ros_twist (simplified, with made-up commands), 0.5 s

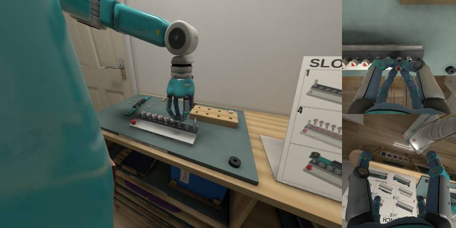R 383 -167 317, 0 0 -100, 0 100 0, 126, tips 0 -73 123, 72 0 123, 0 72 123, -72 0 123. L 343 329 87, 0 -1 -100, 97 -26 1, 11, tips 0 11 122, 12 0 122, 0 -13 122, -13 0 122. Base. Head 55 28. Camera 129 75 271, 51 72 -47, 82 -57 0

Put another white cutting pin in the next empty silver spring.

right_twist: {linear: {x: 0.000, y: 0.000, z: 0.000}, angular: {x: 0.00, y: 0.00, z: 0.00}}
right_gripper: {position: 0.126}
right_thumb: {thumb_x: 0.000, thumb_y: 0.000, thumb_z: 0.000}
right_index: {index_x: 0.000, index_y: 0.000, index_z: 0.000}
right_middle: {middle_x: 0.000, middle_y: 0.000, middle_z: 0.000}
right_ring: {ring_x: 0.000, ring_y: 0.000, ring_z: 0.000}
left_twist: {linear: {x: 0.000, y: 0.000, z: -0.024}, angular: {x: 0.00, y: 0.00, z: 0.00}}
left_gripper: {position: 0.000}
left_thumb: {thumb_x: 0.000, thumb_y: 0.000, thumb_z: 0.000}
left_index: {index_x: 0.000, index_y: -0.002, index_z: 0.000}
left_middle: {middle_x: 0.000, middle_y: 0.000, middle_z: 0.000}
left_ring: {ring_x: 0.000, ring_y: -0.002, ring_z: -0.001}
cmd_vel: {linear: {x: 0.000, y: 0.000}, angular: {z: 0.000}}
head: {pan: 0.00, tilt: 0.00}
